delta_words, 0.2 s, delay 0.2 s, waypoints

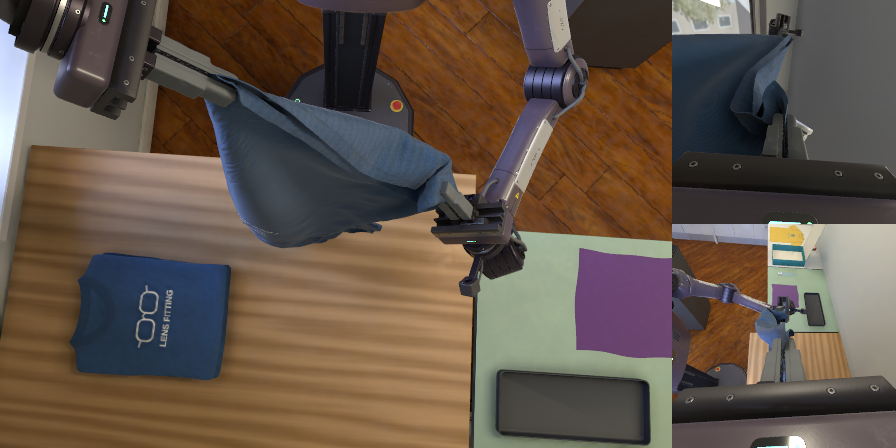R -99 428 185, 76 63 -16, -6 -17 -98, 3. L 159 708 149, -60 -70 38, 75 -66 -5, 3. Base. Camera 2074, 1 99 14, 100 -1 0

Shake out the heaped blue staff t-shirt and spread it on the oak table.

R left 10 down 6 near 1 tipaway 0 close 3 L right 21 up 30 away 1 tipnear 9 ccw 11 tipleft 6 open 1 B500500500
